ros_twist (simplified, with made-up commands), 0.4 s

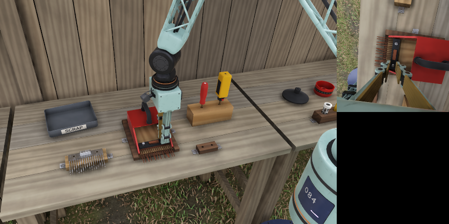R 541 -397 57, -1 0 -100, 0 -100 0, 22. Base. Camera 807 396 825, -26 -74 -61, -95 31 3

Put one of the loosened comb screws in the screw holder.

twist: {linear: {x: 0.000, y: -0.001, z: -0.004}, angular: {x: 0.02, y: -0.01, z: 0.00}}
gripper: {position: 0.000}
cmd_vel: {linear: {x: 0.000, y: 0.000}, angular: {z: 0.000}}
